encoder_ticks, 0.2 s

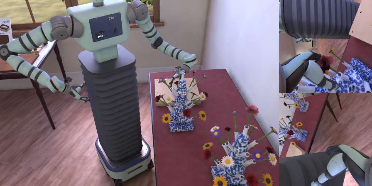R joints -28 75 -30 129 -95 39 -133, 122 -202 1001, -33 92 -22, 54 -1 -84, 81, tips 13 -10 103, 18 89 104, 3 90 105. L joints -10 28 13 88 118 -106 -112, 305 338 914, 57 -30 -77, 41 91 -6, 63, tips 13 -1 105, 20 -77 105, 5 -77 105. Torso joints 441. Base. Camera 1235 -427 1781, -71 37 -60, 50 87 -6
1729,2899,1709,3521,965,2487,530,81,13,-10,103,18,89,104,3,90,105,1937,2372,2191,3049,3396,843,771,63,13,-1,105,20,-77,105,5,-77,105,441,0,0,2048

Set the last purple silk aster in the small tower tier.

1728,2899,1709,3521,965,2487,530,81,13,-10,103,18,89,104,3,90,105,1907,2392,2199,3093,3424,839,793,64,13,-1,105,20,-76,105,5,-77,105,441,0,0,2048
